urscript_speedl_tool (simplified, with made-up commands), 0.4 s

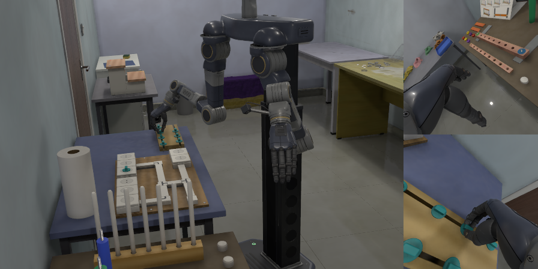R -256 727 2224, 1 100 0, -98 0 -18, 7, tips 15 36 124, 24 57 125, 6 57 125, -10 40 63, -21 40 56. L 194 556 1251, 0 100 0, 8 0 100, 96, tips 15 12 123, 21 -106 124, 4 -106 125, -13 -107 122, -28 -104 102. Base. Camera 772, -2 33 95, 100 6 0

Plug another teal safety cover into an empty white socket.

right: speedl(in_tool([0.001, 0.002, -0.036, 0.00, 0.00, 0.00]), a=5)
right: rq_move(255)
right: set_thumb([0.000, 0.003, -0.003])
right: set_index([-0.002, -0.002, 0.000])
right: set_middle([0.000, -0.003, -0.001])
right: set_ring([0.000, 0.000, -0.007])
right: set_little([0.001, 0.003, -0.006])
left: speedl(in_tool([0.000, 0.000, 0.000, 0.00, 0.00, 0.00]), a=5)
left: rq_move(0)
left: set_thumb([0.000, 0.000, 0.000])
left: set_index([0.000, 0.000, 0.000])
left: set_middle([0.000, 0.000, 0.000])
left: set_ring([0.000, 0.000, 0.000])
left: set_little([0.000, 0.000, 0.000])
set_base([0.000, 0.000, 0.000])
